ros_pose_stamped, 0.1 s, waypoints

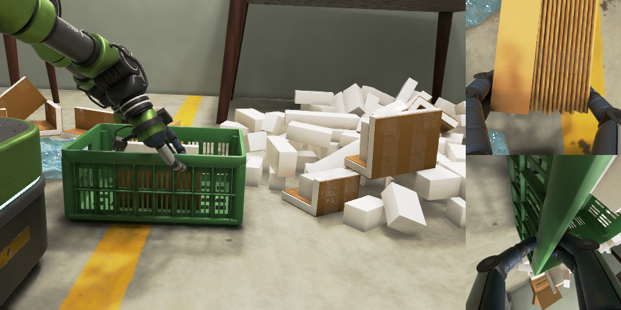R 456 327 153, 49 45 -75, -25 89 38, 7, tips 0 -17 145, 12 8 147, -12 7 147. L 266 775 69, 6 42 -91, 99 -14 -1, 103, tips 0 59 146, 12 -61 147, -12 -61 147. Camera 544 -577 419, 3 96 -26, 100 -2 5
right_pose: {position: {x: 0.4557, y: 0.3267, z: 0.1532}, orientation: {x: -0.066, y: 0.932, z: 0.224, w: 0.276}}
right_gripper: {position: 0.0070}
right_thumb: {thumb_x: 0.0000, thumb_y: -0.0167, thumb_z: 0.1451}
right_index: {index_x: 0.0115, index_y: 0.0076, index_z: 0.1469}
right_middle: {middle_x: -0.0115, middle_y: 0.0072, middle_z: 0.1465}
left_pose: {position: {x: 0.2657, y: 0.7748, z: 0.0693}, orientation: {x: -0.738, y: -0.639, z: -0.163, w: 0.145}}
left_gripper: {position: 0.1028}
left_thumb: {thumb_x: 0.0000, thumb_y: 0.0589, thumb_z: 0.1459}
left_index: {index_x: 0.0115, index_y: -0.0609, index_z: 0.1468}
left_middle: {middle_x: -0.0115, middle_y: -0.0610, middle_z: 0.1466}

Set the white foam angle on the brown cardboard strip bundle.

right_pose: {position: {x: 0.4590, y: 0.3228, z: 0.1538}, orientation: {x: -0.066, y: 0.932, z: 0.224, w: 0.276}}
right_gripper: {position: 0.0000}
right_thumb: {thumb_x: 0.0000, thumb_y: 0.0083, thumb_z: 0.1321}
right_index: {index_x: 0.0115, index_y: -0.0114, index_z: 0.1359}
right_middle: {middle_x: -0.0115, middle_y: -0.0118, middle_z: 0.1365}
left_pose: {position: {x: 0.2660, y: 0.7691, z: 0.0697}, orientation: {x: -0.738, y: -0.639, z: -0.165, w: 0.142}}
left_gripper: {position: 0.0879}
left_thumb: {thumb_x: 0.0000, thumb_y: 0.0318, thumb_z: 0.1464}
left_index: {index_x: 0.0115, index_y: -0.0343, index_z: 0.1478}
left_middle: {middle_x: -0.0115, middle_y: -0.0334, middle_z: 0.1476}
